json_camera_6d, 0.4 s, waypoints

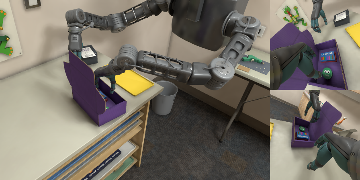R -284 -141 1156, -8 82 57, 10 57 -81, 72, tips 15 3 125, 22 90 126, 4 90 125, -13 91 122. L -137 -8 996, -9 78 61, 92 30 -25, 61, tips 15 -9 124, 21 -84 125, 4 -86 125, -12 -86 122. Base. Camera 1577, 8 -79 -61
{"right": {"position": [-0.284, -0.141, 1.156], "rotation": [0.992, 0.006, 0.125, 0.099, 0.574, -0.813], "gripper": 0.072, "thumb": [0.015, 0.003, 0.125], "index": [0.022, 0.090, 0.126], "middle": [0.004, 0.090, 0.125], "ring": [-0.013, 0.091, 0.122]}, "left": {"position": [-0.137, -0.008, 0.996], "rotation": [0.382, -0.539, 0.750, 0.919, 0.305, -0.249], "gripper": 0.061, "thumb": [0.015, -0.009, 0.124], "index": [0.021, -0.084, 0.125], "middle": [0.004, -0.086, 0.125], "ring": [-0.012, -0.086, 0.122]}, "base": [0.000, 0.000, 0.000]}

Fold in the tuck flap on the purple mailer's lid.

{"right": {"position": [-0.284, -0.142, 1.155], "rotation": [0.992, 0.007, 0.126, 0.099, 0.575, -0.812], "gripper": 0.072, "thumb": [0.015, 0.003, 0.125], "index": [0.021, 0.090, 0.126], "middle": [0.004, 0.091, 0.125], "ring": [-0.013, 0.091, 0.122]}, "left": {"position": [-0.141, -0.055, 0.969], "rotation": [0.097, -0.592, 0.800, 0.987, 0.160, -0.001], "gripper": 0.054, "thumb": [0.015, -0.013, 0.124], "index": [0.021, -0.081, 0.125], "middle": [0.004, -0.080, 0.125], "ring": [-0.012, -0.081, 0.122]}, "base": [0.000, 0.000, 0.000]}
